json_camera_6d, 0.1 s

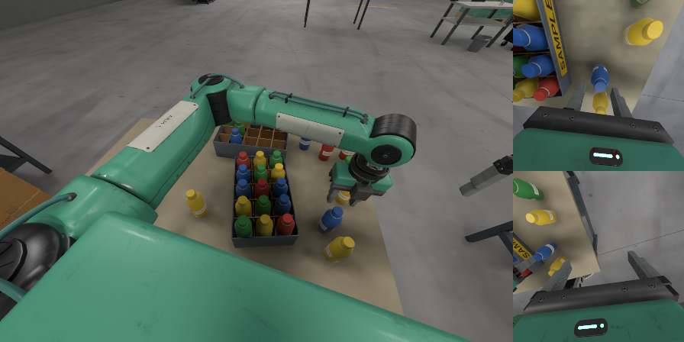R 481 51 330, 0 62 78, 95 24 -19, 110. L 228 77 459, 0 62 78, 98 14 -11, 48. Base. Head 18 51. Camera 588, 0 -62 -78
{"right": {"position": [0.481, 0.051, 0.330], "rotation": [0.310, -0.744, 0.592, 0.951, 0.242, -0.194], "gripper": 0.110}, "left": {"position": [0.228, 0.077, 0.459], "rotation": [0.177, -0.772, 0.611, 0.984, 0.138, -0.111], "gripper": 0.048}, "base": [0.000, 0.000, 0.000], "head": [0.316, 0.898]}

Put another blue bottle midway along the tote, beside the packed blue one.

{"right": {"position": [0.481, 0.051, 0.329], "rotation": [0.310, -0.745, 0.591, 0.951, 0.242, -0.195], "gripper": 0.110}, "left": {"position": [0.236, 0.092, 0.457], "rotation": [0.178, -0.771, 0.611, 0.984, 0.135, -0.116], "gripper": 0.048}, "base": [0.000, 0.000, 0.000], "head": [0.313, 0.898]}
